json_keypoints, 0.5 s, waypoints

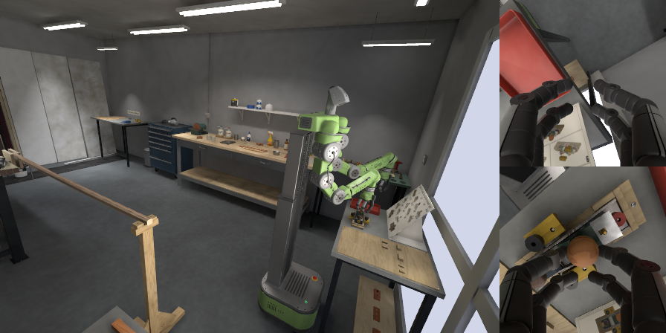R 351 135 70, 0 0 -100, 55 84 0, 33, tips 18 -24 147, 18 25 146, -18 14 144, -18 -14 144. L 441 476 135, 0 0 -100, 54 84 -1, 26, tips 18 21 146, 18 -21 147, -18 -21 147, -18 21 147. Base. Camera 278 -1432 766, -44 84 -32, 87 49 8
{"right": {"points": [350.3, 134.9, 190.2, 336.2, 112.9, 70.1, 365.5, 157.5, 70.3], "thumb": [18.5, -24.0, 146.5], "index": [18.4, 25.4, 146.4], "middle": [-18.4, 14.4, 143.7], "ring": [-18.4, -14.3, 143.7]}, "left": {"points": [441.7, 476.4, 254.7, 453.7, 495.0, 134.5, 428.9, 456.8, 134.8], "thumb": [18.4, 21.0, 146.3], "index": [18.4, -20.6, 146.7], "middle": [-18.4, -20.6, 146.7], "ring": [-18.4, 20.6, 146.7]}, "base": [0.0, 0.0, 0.000]}

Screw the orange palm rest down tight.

{"right": {"points": [338.8, 127.0, 190.0, 319.8, 123.9, 70.0, 357.6, 130.1, 70.0], "thumb": [18.6, -17.5, 144.6], "index": [18.4, 13.8, 143.5], "middle": [-18.4, 14.1, 143.6], "ring": [-18.4, -14.0, 143.6]}, "left": {"points": [441.7, 476.1, 254.8, 453.6, 494.9, 134.7, 428.8, 456.7, 134.9], "thumb": [18.4, 21.1, 146.3], "index": [18.4, -21.0, 146.8], "middle": [-18.4, -21.0, 146.8], "ring": [-18.4, 20.9, 146.8]}, "base": [-0.1, 0.0, 0.000]}
